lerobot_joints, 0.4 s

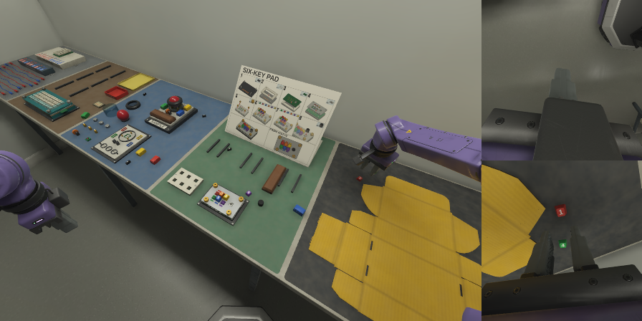R joints 112 49 41 73 79 71 -125, 606 -460 65, 15 -21 -97, 82 58 0, 27. L joints 127 111 63 129 -48 -130 18, 331 440 151, 0 0 -100, -77 -64 0, 0. Torso joints 745. Base. Camera 128 2 638, 66 1 -75, 2 -100 0
{"right_j1.pos": 111.7, "right_j2.pos": 49.4, "right_j3.pos": 41.4, "right_j4.pos": 73.0, "right_j5.pos": 79.1, "right_j6.pos": 70.6, "right_j7.pos": -125.3, "right_grip.pos": 29, "left_j1.pos": 126.7, "left_j2.pos": 110.9, "left_j3.pos": 63.0, "left_j4.pos": 128.9, "left_j5.pos": -47.6, "left_j6.pos": -130.2, "left_j7.pos": 17.6, "left_grip.pos": 0, "t1.pos": 744.8, "forward.pos": 0.0, "left.pos": 0.0, "turn_left.pos": 0.0}

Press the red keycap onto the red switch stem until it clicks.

{"right_j1.pos": 111.0, "right_j2.pos": 48.6, "right_j3.pos": 38.8, "right_j4.pos": 77.4, "right_j5.pos": 70.9, "right_j6.pos": 64.9, "right_j7.pos": -114.2, "right_grip.pos": 29, "left_j1.pos": 126.8, "left_j2.pos": 110.9, "left_j3.pos": 62.9, "left_j4.pos": 128.8, "left_j5.pos": -47.7, "left_j6.pos": -130.1, "left_j7.pos": 17.6, "left_grip.pos": 0, "t1.pos": 744.8, "forward.pos": -0.1, "left.pos": 0.0, "turn_left.pos": 0.0}
